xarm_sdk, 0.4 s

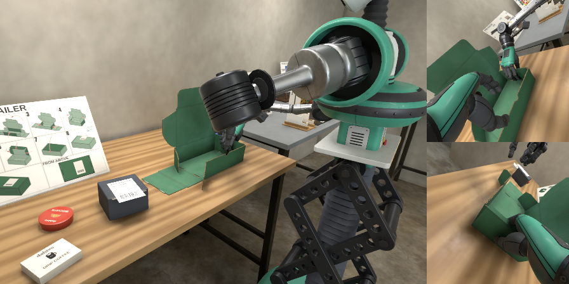R 479 -113 808, 2 7 -100, -2 100 7, 2, tips 18 58 121, 22 76 125, 4 75 125, -13 74 121, -27 74 109. L 395 86 931, 21 -24 -95, -62 72 -32, 50, tips 15 -14 124, 24 -79 125, 7 -79 125, -10 -40 66, -21 -39 60. Base. Camera -142 920 1308, 54 -76 -36, -80 -60 6
right.set_servo_cartesian([478.8, -112.9, 808.5, 175.9, 0.9, -179.1])
right.set_gripper_position(21)
right.move_thumb(17.6, 58.2, 120.9)
right.move_index(21.5, 76.1, 125.2)
right.move_middle(3.9, 75.0, 124.5)
right.move_ring(-12.5, 73.9, 121.3)
right.move_little(-27.4, 73.7, 109.1)
left.set_servo_cartesian([394.7, 85.7, 930.6, -161.5, 0.2, -139.0])
left.set_gripper_position(443)
left.move_thumb(14.8, -14.1, 124.1)
left.move_index(23.6, -78.9, 125.1)
left.move_middle(6.6, -79.4, 125.4)
left.move_ring(-9.7, -40.1, 65.9)
left.move_little(-21.2, -39.3, 59.7)
base.move(0.0, 0.0, 0.0)

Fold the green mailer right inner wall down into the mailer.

right.set_servo_cartesian([478.8, -114.6, 797.6, 176.6, 0.4, -179.6])
right.set_gripper_position(0)
right.move_thumb(21.4, 89.5, 98.7)
right.move_index(20.7, 54.8, 120.4)
right.move_middle(4.0, 64.6, 121.1)
right.move_ring(-12.4, 68.9, 120.5)
right.move_little(-27.4, 72.8, 109.1)
left.set_servo_cartesian([382.8, 130.4, 925.1, -154.6, 0.2, -121.7])
left.set_gripper_position(441)
left.move_thumb(14.8, -13.7, 124.9)
left.move_index(23.5, -78.8, 125.1)
left.move_middle(6.2, -79.8, 125.7)
left.move_ring(-9.7, -40.1, 65.7)
left.move_little(-21.0, -39.4, 59.7)
